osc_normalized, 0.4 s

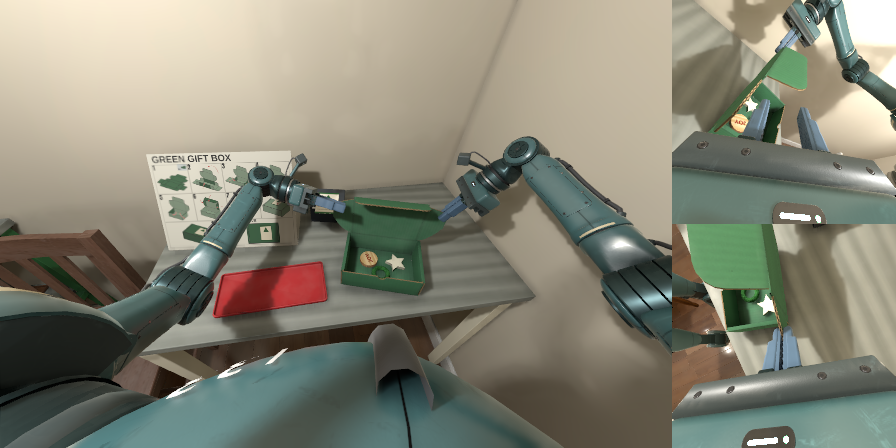R 598 -174 957, -5 50 -86, 100 9 -1, 2. L 539 97 989, 1 -97 -24, -82 -15 56, 40. Base. Head 12 45. Camera 109 17 1365, 69 15 -71, 21 -98 0

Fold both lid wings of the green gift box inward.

[0.000, 0.000, 0.000, 0.000, 0.000, 0.000, 0.99, 0.021, 0.099, 0.098, 0.374, -0.228, -0.141, 0.20, 0.000, 0.000, 0.000, 0.000, 0.000]
